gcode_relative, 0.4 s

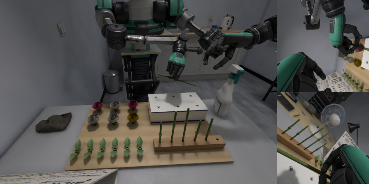R 433 117 976, 24 -29 -92, 92 -23 31, 0, tips 17 37 106, 19 54 108, 7 45 65, -10 42 57, -21 41 52. L 537 207 1095, 38 -59 -71, 60 74 -30, 10, tips 15 -29 124, 15 -65 125, 6 -43 74, -10 -41 66, -21 -39 59. Base. Camera 961 -97 1272, -84 6 -54, 9 100 -3

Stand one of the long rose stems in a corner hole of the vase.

T1 G91 G1 X6.7 Y-7.2 Z12.9 A-10.7 B-4.7 C10.8 S0.5
T2 G91 G1 X0.0 Y0.0 Z0.0 A0.0 B0.0 C0.0 S10.5
